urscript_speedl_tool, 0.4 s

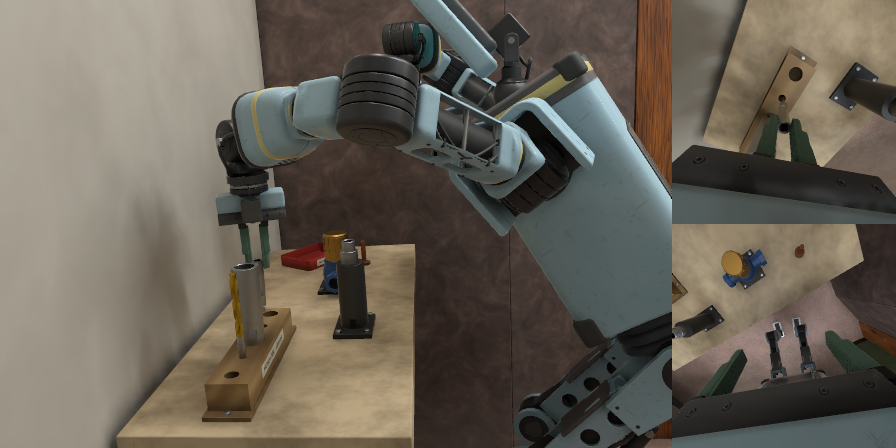R 148 117 1338, 0 100 0, 41 0 91, 110. L -157 277 990, 0 100 0, 99 0 15, 17. Base. Camera 445, -2 22 98, 100 8 0

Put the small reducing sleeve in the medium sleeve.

speedl(in_tool([0.000, 0.000, 0.000, 0.00, 0.00, 0.00]), a=5) # right
rq_move(0) # right
speedl(in_tool([-0.006, 0.155, -0.129, 0.00, 0.00, 0.00]), a=5) # left
rq_move(254) # left
set_base([0.000, 0.000, 0.000])
